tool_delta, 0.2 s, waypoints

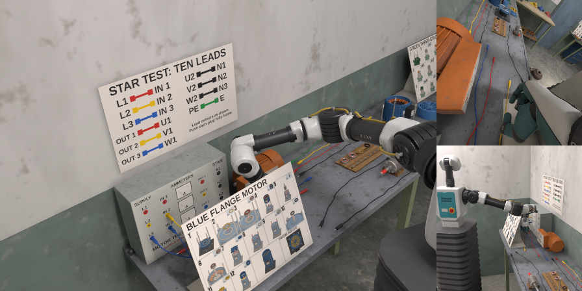R 78 890 1072, -17 98 6, 96 16 23, 11, tips 17 28 106, 17 66 108, 7 43 74, -10 40 66, -21 39 60. Base. Camera 1004, -5 52 85, 100 9 0

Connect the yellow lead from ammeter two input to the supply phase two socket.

R502500502500500500500t500500500i500500500m500500499r500500500l500500500 B500500500
